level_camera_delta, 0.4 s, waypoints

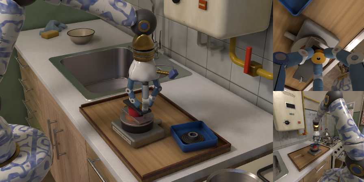R 14 523 970, 0 100 0, -82 0 -57, 21, tips 0 -18 146, 15 10 145, -17 9 146. Base. Camera 660, -1 44 90, 100 2 0

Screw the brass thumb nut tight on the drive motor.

R500498499500501500505t500497500i503501500m498501500
